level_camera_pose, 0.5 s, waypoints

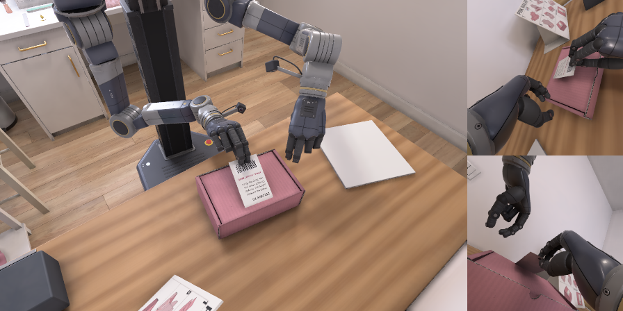R 34 514 407, 38 39 -83, 16 -92 -36, 0, tips 15 42 123, 24 52 125, 6 53 124, -10 43 56, -22 42 51. L 161 502 432, 5 100 -6, 28 5 96, 25, tips 15 -27 124, 23 -67 126, 6 -68 125, -10 -40 66, -21 -39 60. Base. Camera 639, 2 77 63, 100 -2 0
R509628352538539417516408464000t500500500i500500500m500500500r500500500l500500500 L540626358505600494528505596025t500500500i500500500m500500500r500500500l500500500 B500500500

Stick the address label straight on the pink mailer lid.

R508633353537549421520413455000t503510496i498493497m500494497 L524628338503600498557500582026t500501500
